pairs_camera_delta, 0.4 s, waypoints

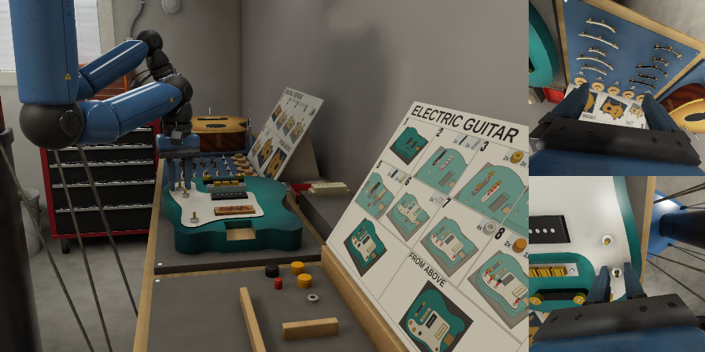R -205 21 1052, -1 96 28, -94 9 -34, 27. L -251 -187 1315, 34 86 38, -33 -27 91, 94. Base. Camera 1260, 1 -96 -28

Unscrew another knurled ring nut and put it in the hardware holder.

R: position x=+0 y=+0 z=+0 rotation rx=-0.7 ry=+52.8 rz=+15.5 | base forward=+0 left=+0 turn_left=+0.0
